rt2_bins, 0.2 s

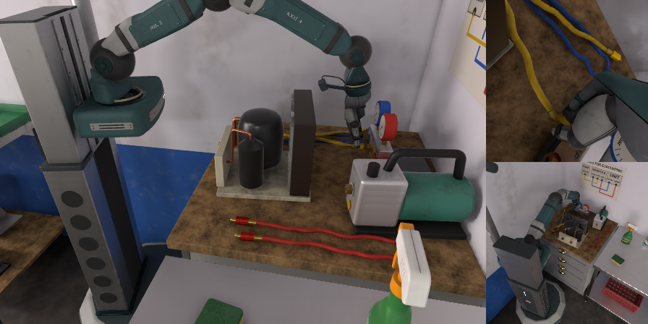R 705 -137 290, 7 -62 -78, 26 77 -59, 4, tips 16 33 123, 16 59 125, 7 45 63. Base. Camera 401 -919 735, 0 85 -53, 100 -1 -2

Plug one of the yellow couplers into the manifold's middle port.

0 129 126 126 126 123 137 255 128 128 128 128 128 128 128 128 128 128 128 128
